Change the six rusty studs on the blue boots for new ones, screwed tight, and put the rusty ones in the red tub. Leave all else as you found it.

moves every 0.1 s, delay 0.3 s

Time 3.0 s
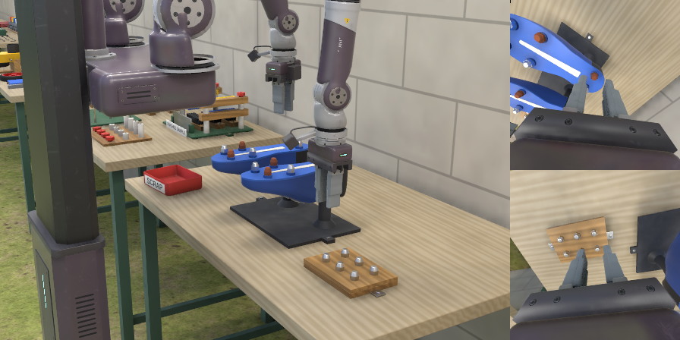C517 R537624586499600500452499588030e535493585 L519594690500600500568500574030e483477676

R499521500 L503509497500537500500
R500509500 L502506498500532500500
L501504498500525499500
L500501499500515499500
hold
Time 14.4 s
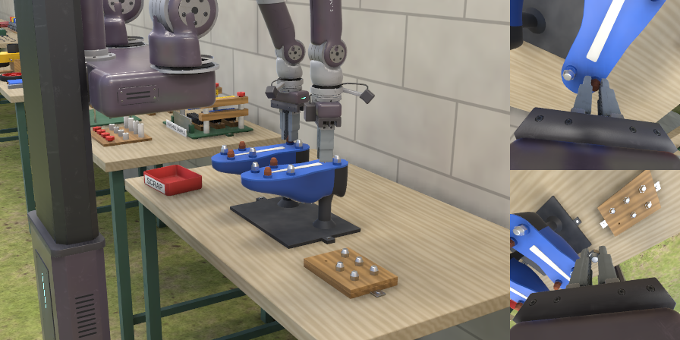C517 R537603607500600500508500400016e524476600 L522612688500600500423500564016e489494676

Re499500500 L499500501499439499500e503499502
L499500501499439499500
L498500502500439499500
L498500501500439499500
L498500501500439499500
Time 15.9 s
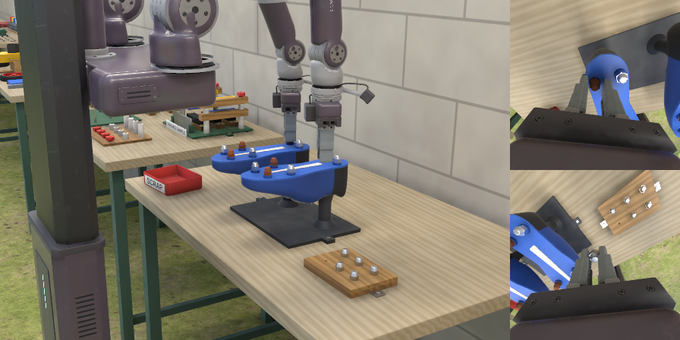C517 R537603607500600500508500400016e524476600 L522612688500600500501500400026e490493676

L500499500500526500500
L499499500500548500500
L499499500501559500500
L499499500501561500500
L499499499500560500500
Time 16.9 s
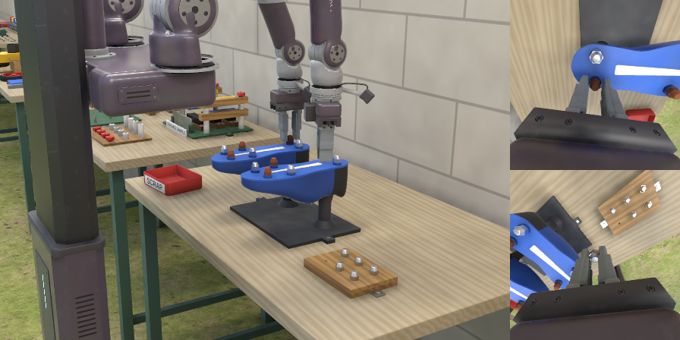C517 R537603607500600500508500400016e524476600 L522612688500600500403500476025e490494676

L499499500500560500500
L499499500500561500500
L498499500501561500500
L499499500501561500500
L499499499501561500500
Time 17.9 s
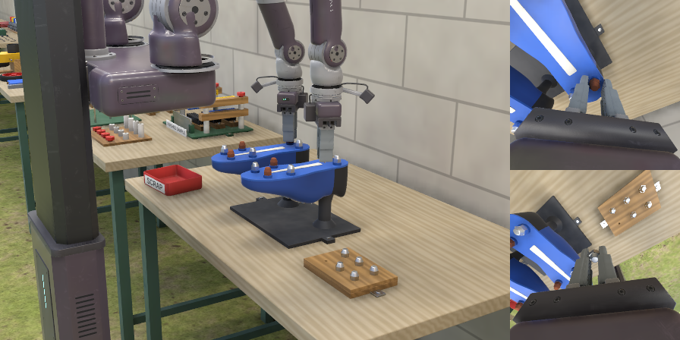C517 R537603607500600500508500400016e524476600 L522612688501600500536499593025e489494676

L499499500500561500500
L499499500501561500500
L499499499501561500500
L499499499501555500475
L499499500500534500500
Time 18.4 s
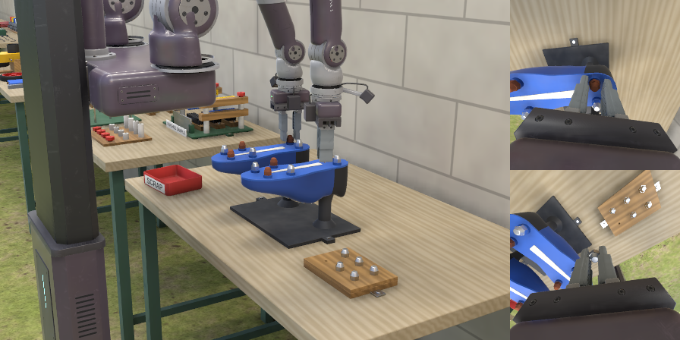C517 R537603607500600500508500400016e524476600 L522612688500600500599500511025e489494676

hold
L498499500500502500500
L498499500500494500500
L498499500500473500500
L498499500500452499500
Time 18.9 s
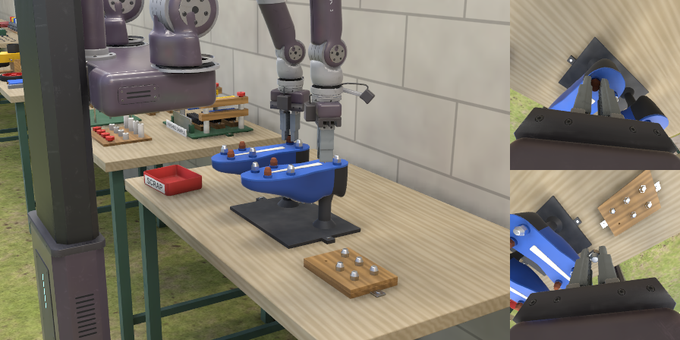C517 R537603607500600500508500400016e524476600 L522612688500600500587500450016e489494676

L499499500500441499500
L499499500499440500500
L499499500499439500500
L499499500499439499500
L499499500500439499500
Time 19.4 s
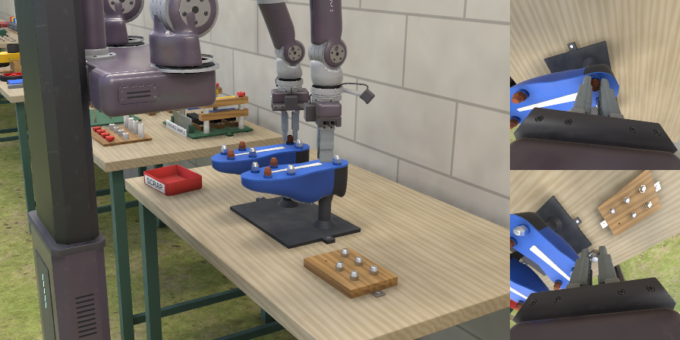C517 R537603607500600500508500400016e524476600 L522612688500600501599500516016e489494676

L499499500499439499500
L499499500499439499500
L499499500499439500500
L499499500499439500500
Re499501500 L499499500500439499500e503499502
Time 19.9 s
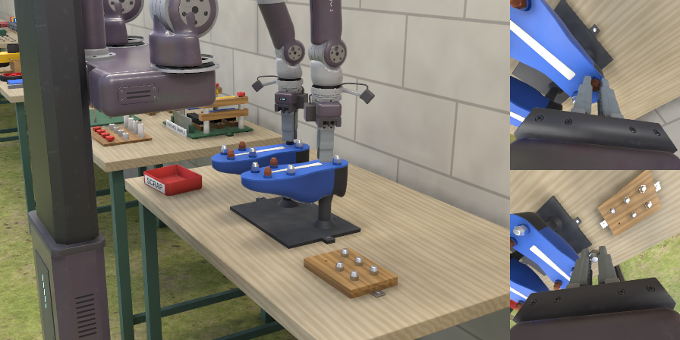C517 R537603607500600500508500400016e524476600 L522612688500600500532500595016e489494676

L499500501500439499500
L499500501499440499500
L499500501499440499500
L499500501499439499500
L499500501499439499500
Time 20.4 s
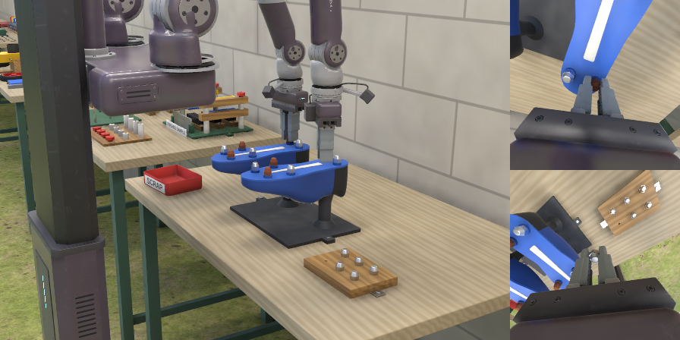C517 R537603607500600500508500400016e524476600 L522612688500600501430499572016e490493676

L499500501500439499500
L499500501500439499500
L499500501500439499500
L498500501500439499500
L498500501500439499500
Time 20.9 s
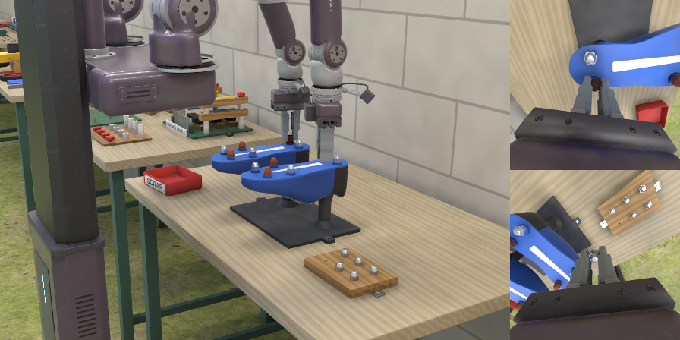C517 R537603607500600500508500400016e524476600 L522612688500600500404500472016e490494676

L498500501499439499500
L498500501500445499500
L498500501500466500500
hold
hold
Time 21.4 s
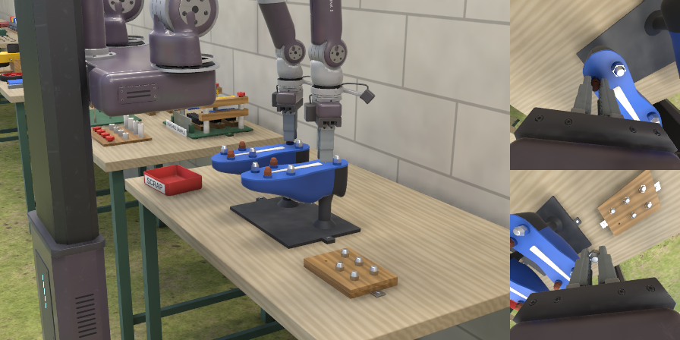C517 R537603607500600500508500400016e524476600 L522612688500600500481500402016e490494676

L498500500500500500510
L498500500500500500509
hold
L499499500500516500500
L499499500501539500500
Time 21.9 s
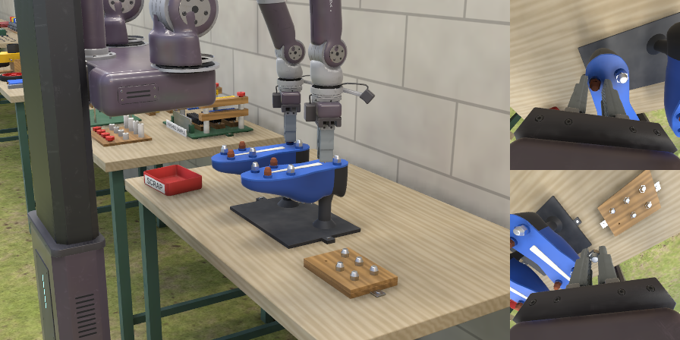C517 R537603607500600500508500400016e524476600 L522612688500600500501500400025e490494676

L499499500501555500500
L499499499501560500500
L499499500500561500500
L499499500500561500500
L499499500501561500500
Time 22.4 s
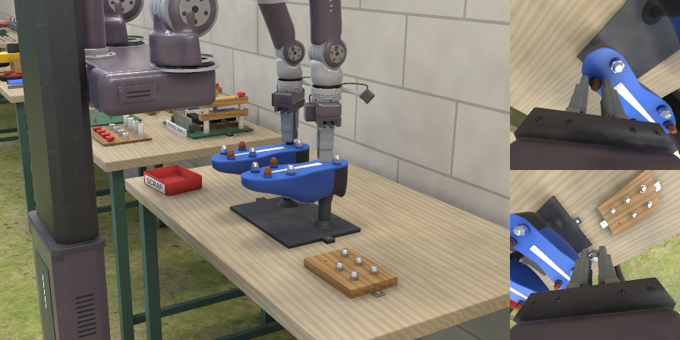C517 R537603607500600500508500400016e524476600 L522612688500600501447501415025e489494676

L499499499501561500500
L498499499501561501500
L499499500500560501500
L499499500500561501500
L499499500501561500500
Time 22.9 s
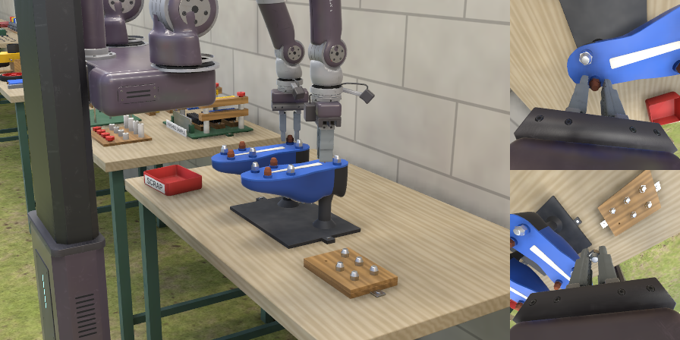C517 R537603607500600500508500400016e524476600 L522612688501600500400500508025e489494676

L499499500501560500500
L499499500500560500500
L499499500500561500500
L499499500501561500500
L499499500501561500500
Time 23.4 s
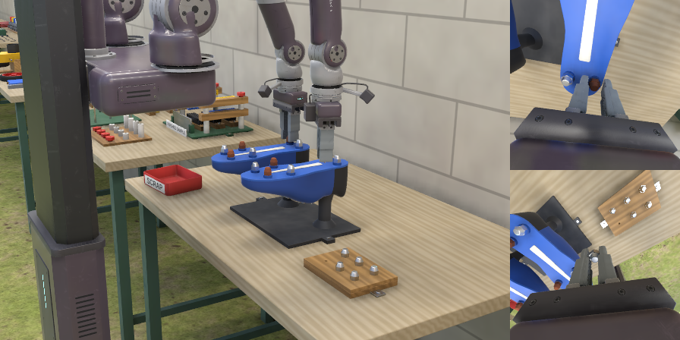C517 R537603607500600500508500400016e524476600 L522612688500600500461500592025e489494676

L499499499501560500500
L499500499501560500500
L499500499501561501500
L498499500501561501500
L499499500500561500500
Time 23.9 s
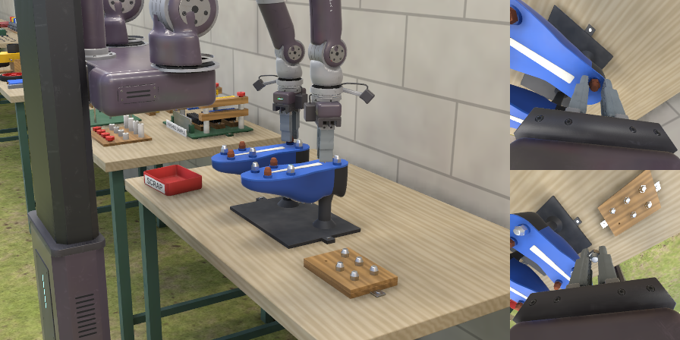C517 R537603607500600500508500400016e524476600 L522612688501600500564499577025e489494676

L499499500500561500500
L499499500501560500475
L499499500501545500500
L499499499500522500500
L498499499500506500500
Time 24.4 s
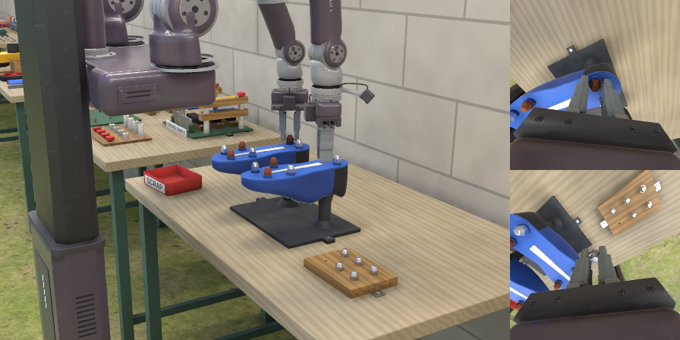C517 R537603607500600500508500400016e524476600 L522612688500600500598500478025e489494676

hold
L498499499500485500500
L498499500499461500500
L498499500499445500500
Re499501500 L498499499500440500500e504499501
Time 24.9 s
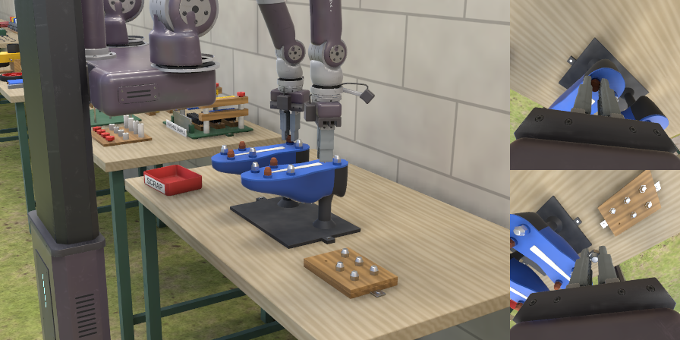C517 R537603607500600500508500400016e524476600 L522612688500600501587500451016e489494676

L499500499500439499500
L499500499499439499500
L499500499499439499500
L499500500499439500500
L499500500499439500500
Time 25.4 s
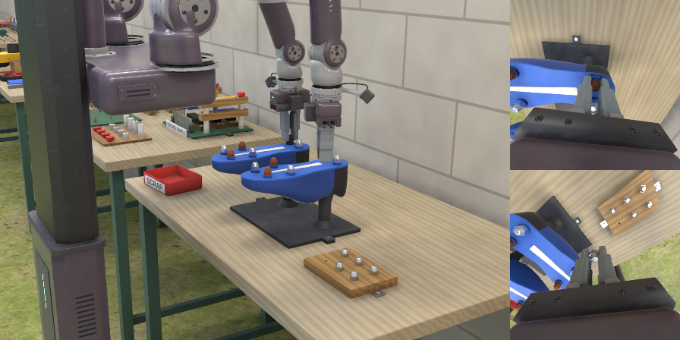C517 R537603607500600500508500400016e524476600 L522612688500600501589499546016e490493676

L499500500499439499500
L500500500499439499500
L500500500499439499500
L500500500500439499500
L500500501499439499500
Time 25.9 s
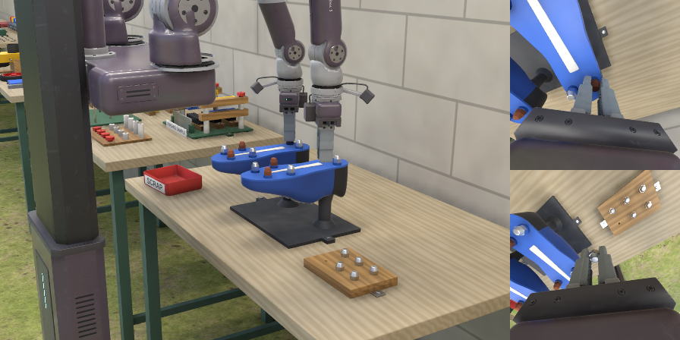C517 R537603607500600500508500400016e524476600 L522612688500600500500500600016e490493676

L500500501499439499500
L499500501500439499500
L499500501500439499500
L499500501500439499500
L499500501500439499500
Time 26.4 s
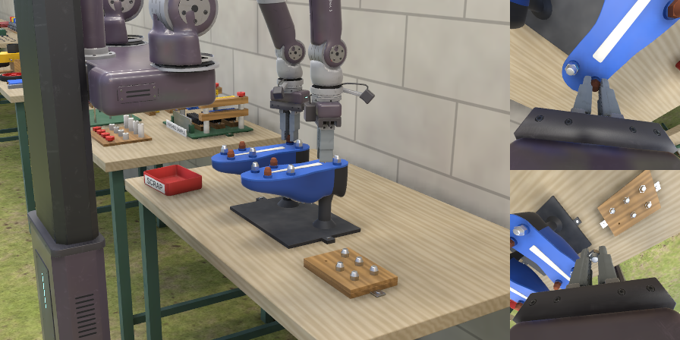C517 R537603607500600500508500400016e524476600 L522612688500600500411499546016e490494676

L499500501499440499500
L498500501499439499500
L498500501500439499500
L498500501500439499500
L498500501500439500500
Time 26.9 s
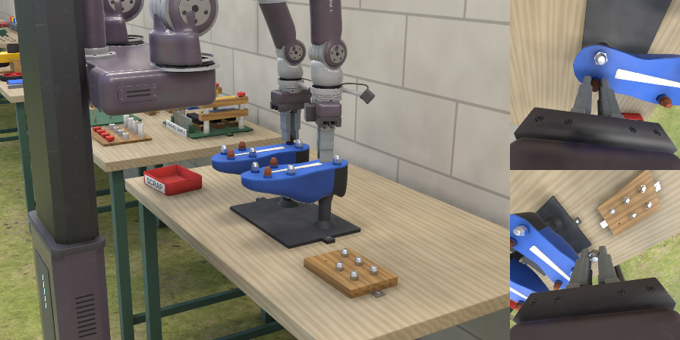C517 R537603607500600500508500400016e524476600 L522612688500600500418500442016e490494676

L498500501500454500500
L498500501500478500500
hold
hold
L499499500500500500500
